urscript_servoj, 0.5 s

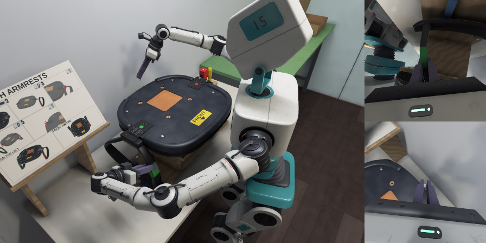R joints 100 37 -79 66 91 -76 9, 681 -214 365, 46 28 -84, 38 -92 -10, 10. L joints 72 42 -87 54 146 -97 91, 459 188 170, -43 -80 -42, 89 -30 -33, 16. Torso joints 330. Base. Camera 86 816 1057, 25 -71 -66, -95 -31 -3
servoj([1.7461, 0.6403, -1.3702, 1.1491, 1.5865, -1.3329, 0.1633]) # right
rq_move(236) # right
servoj([1.2571, 0.7371, -1.5172, 0.9412, 2.5475, -1.7015, 1.5887]) # left
rq_move(222) # left
set_torso([0.330])
set_base([0.000, 0.000, 0.0000])

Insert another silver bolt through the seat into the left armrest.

servoj([1.8024, 0.4490, -1.3751, 1.1890, 1.5673, -1.3456, 0.3105]) # right
rq_move(255) # right
servoj([1.2557, 0.7442, -1.5136, 0.9511, 2.5477, -1.6934, 1.5774]) # left
rq_move(255) # left
set_base([0.000, 0.000, -0.0002])
